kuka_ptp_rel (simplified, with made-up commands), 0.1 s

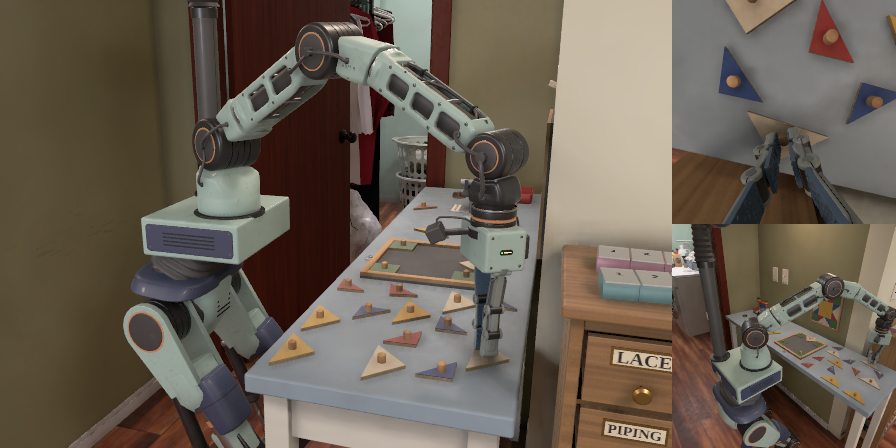R joints 28 54 1 65 -1 62 -56, 597 -285 31, 0 0 -100, -49 87 0, 11. Torso joints 337. Base. Camera 668 -1214 461, -30 92 -27, 95 31 0

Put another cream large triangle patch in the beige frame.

PTP_REL {A1 0.00, A2 -0.29, A3 0.01, A4 -0.05, A5 0.00, A6 0.35, A7 0.00}
GRIP(0.0)
